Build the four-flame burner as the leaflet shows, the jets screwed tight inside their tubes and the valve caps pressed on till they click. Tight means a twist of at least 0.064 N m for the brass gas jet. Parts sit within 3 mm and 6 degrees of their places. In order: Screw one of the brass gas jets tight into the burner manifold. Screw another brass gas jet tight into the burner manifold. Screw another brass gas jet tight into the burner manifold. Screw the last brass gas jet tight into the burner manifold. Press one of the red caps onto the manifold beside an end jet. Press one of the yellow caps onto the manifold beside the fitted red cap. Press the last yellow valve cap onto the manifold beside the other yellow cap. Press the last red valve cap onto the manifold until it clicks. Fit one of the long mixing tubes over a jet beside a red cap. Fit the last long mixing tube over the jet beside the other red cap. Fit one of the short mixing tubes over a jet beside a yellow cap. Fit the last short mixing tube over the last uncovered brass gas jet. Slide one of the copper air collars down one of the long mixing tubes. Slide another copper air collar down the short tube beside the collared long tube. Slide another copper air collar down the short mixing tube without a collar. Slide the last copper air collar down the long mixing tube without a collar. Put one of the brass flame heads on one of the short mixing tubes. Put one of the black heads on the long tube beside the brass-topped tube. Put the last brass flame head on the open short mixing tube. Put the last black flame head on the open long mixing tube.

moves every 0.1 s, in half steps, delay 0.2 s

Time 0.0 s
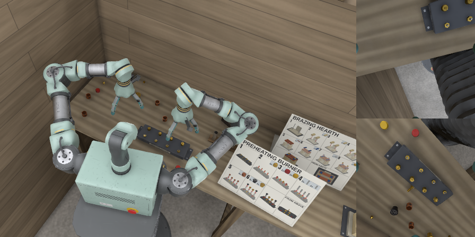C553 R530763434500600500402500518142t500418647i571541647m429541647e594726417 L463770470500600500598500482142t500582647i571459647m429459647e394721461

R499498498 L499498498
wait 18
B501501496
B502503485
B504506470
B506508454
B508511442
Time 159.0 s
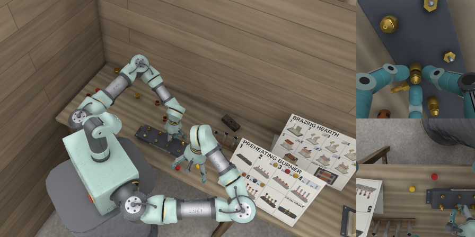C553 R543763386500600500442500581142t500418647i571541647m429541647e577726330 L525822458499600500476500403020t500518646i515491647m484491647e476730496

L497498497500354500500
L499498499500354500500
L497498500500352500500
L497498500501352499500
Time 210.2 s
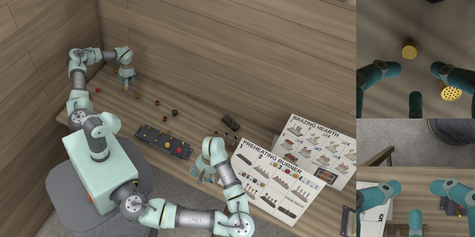C553 R556774382500600500442500581041t500471647i525514647m475514647e577733317 L453823552500600500582500557042t500529647i525486646m475485646e401742509

hold
L499496496
hold
hold
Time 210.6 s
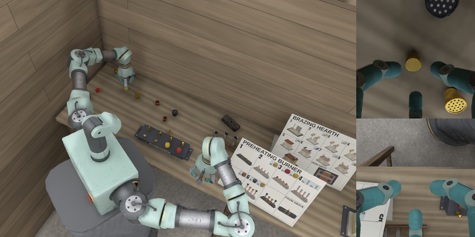C553 R556774381500600500442500581041t500471647i525514647m475514647e577733317 L452825554500600500582500558042t500529647i525486646m475485646e402743510

hold
hold
L501494496
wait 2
L500496494
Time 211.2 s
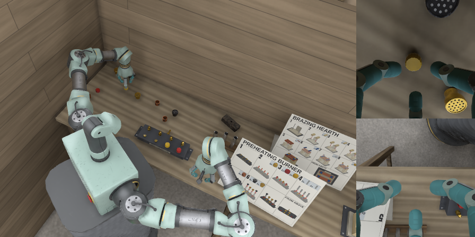C553 R556774382500600500442500581041t500471647i525514647m475514647e577733317 L452825554500600501582500558042t500529647i525486646m475485646e402743510

hold
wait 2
L496508499t500498500i499501500m502501500
L493520501497500500500t500493498i492504497m508505497
L492536503t500498499i498501499m502501499
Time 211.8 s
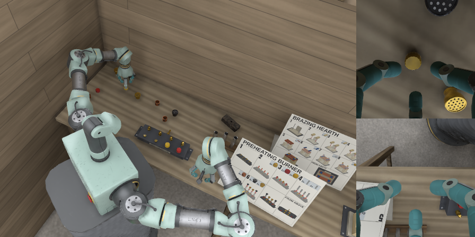C553 R556774382500600500442500581041t500471647i525514647m475514647e577733317 L452825554500600501582500558042t500529647i525486646m475485646e401743509

L493544501t500493498i492505497m508505497
L496544499t500500501i500500501m500500501
L497536497t500495499i494503499m506503499
L500520497t500504501i505497502m495497502
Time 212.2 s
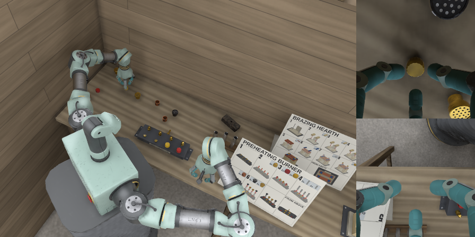C553 R556774381500600500442500581041t500471647i525514647m475514647e577733317 L451830555500600499582501558031t500524645i520489644m480488645e403745510

Lt500504501i505497502
Lm495497502
Lt500497501i498501501m502501501
hold
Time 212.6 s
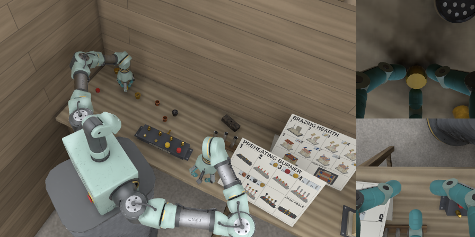C553 R556774382500600500442500581041t500471647i525514647m475514647e577733317 L451835555500600499582501558032t500525646i521488646m479488646e404747510

Lt500495500i496502500m504502500
Lt500495500i496503500m505503500
Lt500495500i496503500
Lt500495500i496503500m504503500
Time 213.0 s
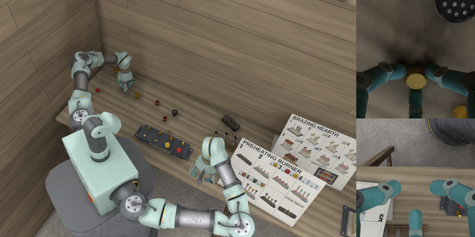C553 R556774381500600500442500581041t500471647i525514647m475514647e577733317 L451835555500600499582500558029t500523647i520489647m480489647e404747510

Lt500497498i496502498m504502498
Lt500491496i489506494m511507494
Lt500486493i482510489m518510489
Lt500485493i481511489m519511489
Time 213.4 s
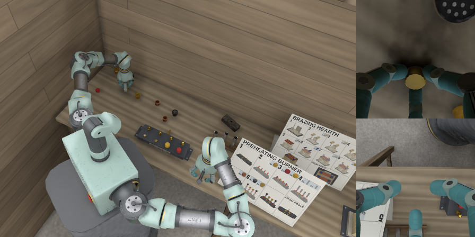C553 R556774381500600500442500581041t500471647i525514647m475514647e577733317 L451835555500600499582500558023t500519647i517490647m483490647e404747510

hold
Lm517511490
hold
hold
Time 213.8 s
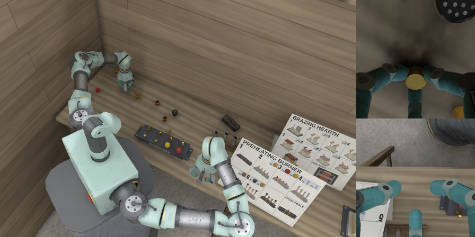C553 R556774382500600500442500581041t500471647i525514647m475514647e577733317 L451836555500600499582501558020t500518646i516491646m485490646e404747510

L500478497
L501456493
L512432473
L525420446
L542424415
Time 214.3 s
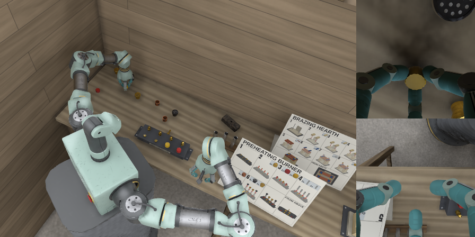C553 R556774382500600500442500581041t500471647i525514647m475514647e577733317 L451832554500600499582500558020t500518646i516491646m485490646e404746510

L551436396i482509490m516512490
L558450384e499480499
L561460378e511482503
L563468376e523480505
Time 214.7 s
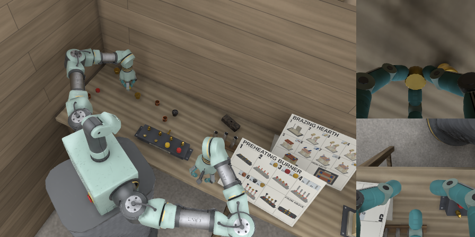C553 R556774381500600500442500581041t500471647i525514647m475514647e577733317 L458820541500600500582500558020t500518646i516491646m485491646e398742509

L564474375
L562478374
L563480374
L563484374
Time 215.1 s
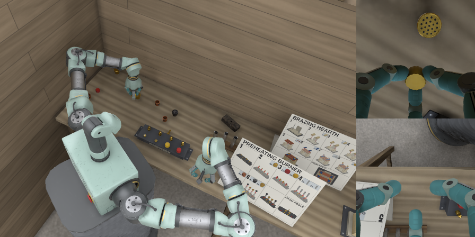C553 R556774381500600500442500581041t500471647i525514647m475514647e577733317 L469815521500600500582500558020t500518646i516491646m485491646e400739509

L563486374
L563490374e596486510
L563492374
L564494375
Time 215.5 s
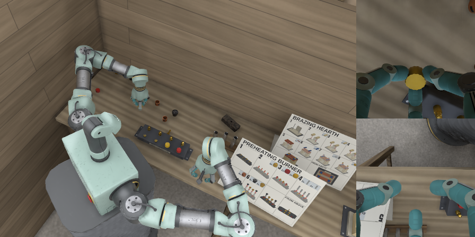C553 R556774381500600500442500581041t500471647i525514647m475514647e577733317 L479813500500600500582500558020t500518646i516491646m485491646e410737511

L563496374
L563500374
L563504374
L561510378e637512475
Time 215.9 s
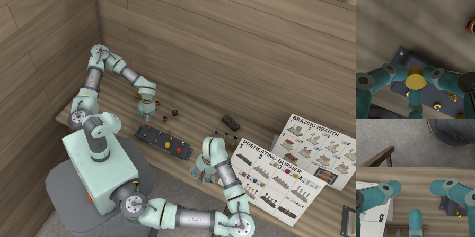C553 R556774381500600500442500581041t500471647i525514647m475514647e577733317 L490813479500600500582500558020t500518646i516491646m485491646e428735512

L556514386t500485492i483510490m515512490e630512468
L543520411
L529520439
L515516467
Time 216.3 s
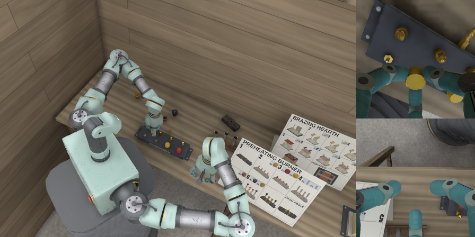C553 R556774381500600500442500581041t500471647i525514647m475514647e577733317 L499814461499600500582500558020t500518646i516491646m485491646e451737508

hold
hold
hold
hold
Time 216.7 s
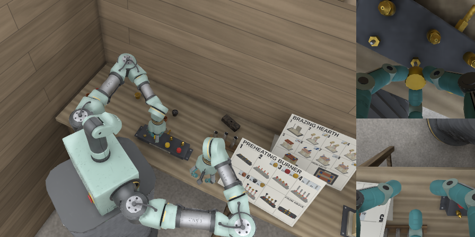C553 R556774381500600500442500581041t500471647i525514647m475514647e577733317 L504817453500600500582500558020t500518646i516491646m485491646e460739505

hold
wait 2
L496500501
hold
hold
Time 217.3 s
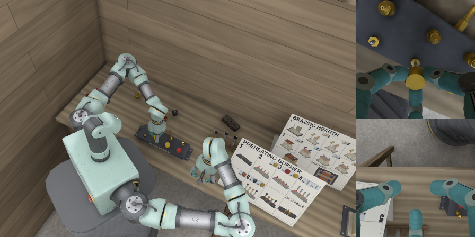C553 R556774381500600500442500581041t500471647i525514647m475514647e577733317 L504817453500600499582500558020t500518646i516491646m485491646e460739505

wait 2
L497500500
L497504500
L497508500501500501500i484511490m515513490
L500510500503500503500
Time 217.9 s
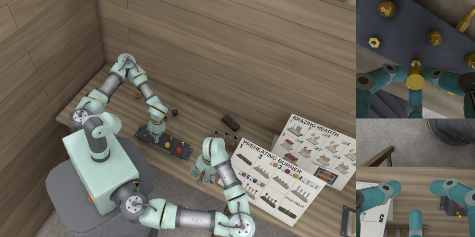C553 R556774381500600500442500581041t500471647i525514647m475514647e577733317 L503818454500600500582500558020t500518646i516491646m485491646e460740505

L500510500
L500510500
L497510500
L497510500
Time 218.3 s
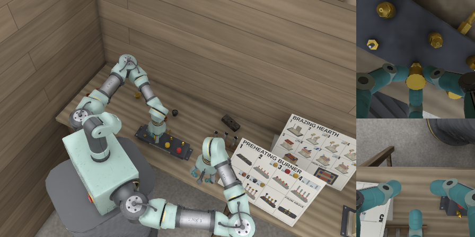C553 R556774381500600500442500581041t500471647i525514647m475514647e577733317 L504820454498600501582501558020t500518646i516491646m485492646e461740505

L497512500
L497512500
L499512499
L499510499
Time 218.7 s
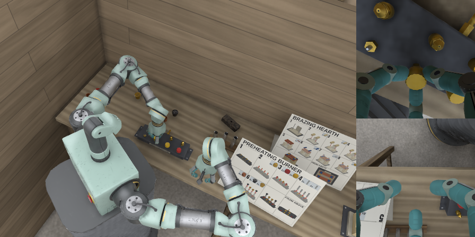C553 R556774381500600500442500581041t500471647i525514647m475514647e577733317 L504822454498600501582501558020t500518646i516491646m485492646e461742505

L499510499
L497508500
hold
hold
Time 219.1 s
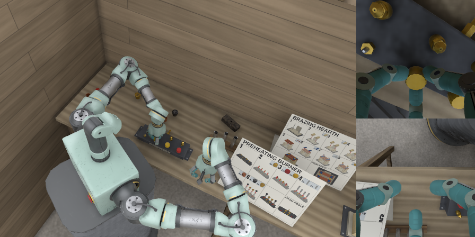C553 R556774381500600500442500581041t500471647i525514647m475514647e577733317 L504824454498600501582501558020t500518646i516491646m485492646e462743505

Li485511491
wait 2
L497504500
L497508500
L497512500
L497512500
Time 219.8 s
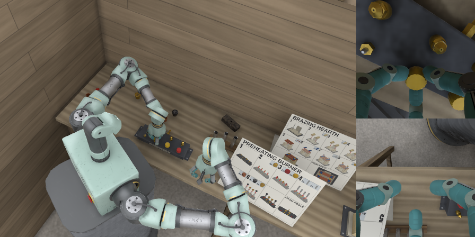C553 R556774381500600500442500581041t500471647i525514647m475514647e577733317 L504825454499600501582501558020t500518646i515491645m485492646e462744505

L497512500
hold
hold
hold
L497504500
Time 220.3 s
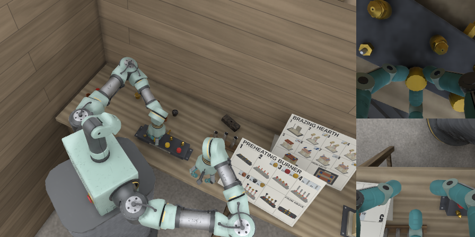C553 R556774381500600500442500581041t500471647i525514647m475514647e577733317 L504825454499600501582501558019t500518646i515491645m485492645e462745505

L497500500
L497496500i486511492m514512491
L497494500
L497494500
L497494500
hold
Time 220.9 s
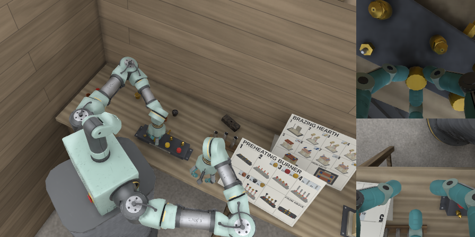C553 R556774381500600500442500581041t500471647i525514647m475514647e577733317 L504825454498600501582501558020t500518646i515491645m484492646e462744505

hold
Lt500492496i493506496m508506496
Lt500499500i499500500m501500500
Lt500501500i501499500m499499500
Lt500502500i502499500m498499500
L499496499t500503499i503499499m497499499
Lt500503500i503499500
Lm498499500
Lt500502501i502499501m498498501
